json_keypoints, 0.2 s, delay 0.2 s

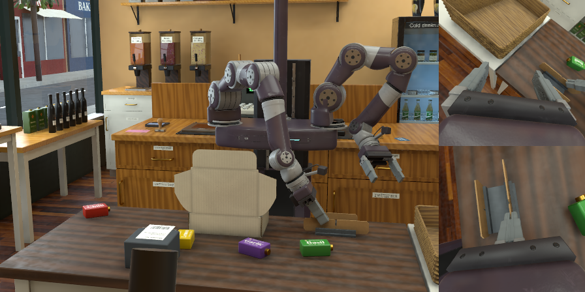R 408 185 47, 1 57 -82, 100 -1 0, 2. L 231 382 143, 71 37 -59, 52 -85 9, 94. Base. Camera 2068 216 593, -96 -20 -19, -21 98 -1
{"right": {"points": [406.9, 116.4, 145.7, 396.7, 185.2, 47.3, 418.7, 185.1, 47.3]}, "left": {"points": [145.1, 337.0, 214.1, 260.2, 333.6, 147.9, 200.9, 430.4, 137.9]}, "base": [0.0, 0.0, 0.000]}

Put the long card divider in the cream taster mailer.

{"right": {"points": [406.4, 113.5, 171.1, 396.8, 182.3, 72.7, 416.9, 182.2, 72.8]}, "left": {"points": [145.2, 337.0, 214.0, 260.3, 333.6, 147.8, 201.0, 430.5, 137.9]}, "base": [0.0, 0.1, 0.000]}
